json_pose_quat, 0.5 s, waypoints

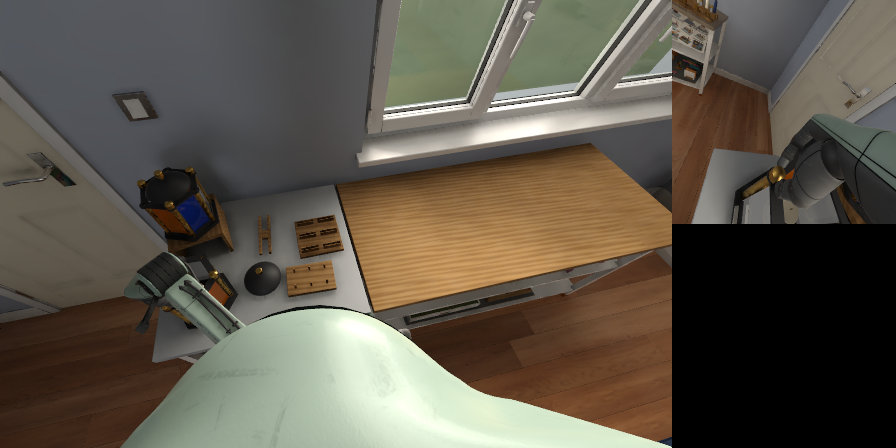R 432 405 929, 0 0 -100, 46 89 0, 7, tips 12 37 148, 23 73 150, 8 53 84, -13 50 75. Base. Camera 102 -13 1667, 56 -10 -82, -18 -98 0
{"arm": {"position": [0.432, 0.405, 0.929], "rotation": [0.001, 0.238, 0.971, 0.000], "gripper": 0.007, "thumb": [0.012, 0.037, 0.148], "index": [0.023, 0.073, 0.150], "middle": [0.008, 0.053, 0.084], "ring": [-0.013, 0.050, 0.075]}, "base": [0.000, 0.000, 0.000]}

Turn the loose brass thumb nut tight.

{"arm": {"position": [0.430, 0.406, 0.930], "rotation": [0.000, 0.235, 0.972, 0.000], "gripper": 0.016, "thumb": [0.012, 0.032, 0.149], "index": [0.028, 0.079, 0.150]}}
